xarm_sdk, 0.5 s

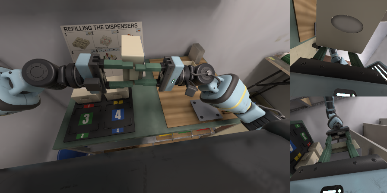R 411 -21 1094, 1 99 12, 0 -12 99, 47. L 411 8 1097, 0 -99 -12, 0 -12 99, 65. Base. Head -8 55. Camera 185 -10 1301, 57 -8 -82, -14 -99 0
right.set_servo_cartesian([411.2, -21.0, 1093.8, 82.9, 0.0, 179.4])
right.set_gripper_position(360)
left.set_servo_cartesian([410.6, 8.5, 1096.8, 96.9, -0.1, 0.0])
left.set_gripper_position(500)
base.move(0.0, 0.0, 0.0)
head.move(-7.9, 54.9)

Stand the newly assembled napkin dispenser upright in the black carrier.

right.set_servo_cartesian([409.9, -20.8, 1094.3, 82.9, 0.4, 179.5])
right.set_gripper_position(236)
left.set_servo_cartesian([410.6, 8.5, 1097.0, 96.9, -0.1, 0.1])
left.set_gripper_position(229)
base.move(0.0, -0.1, 0.0)
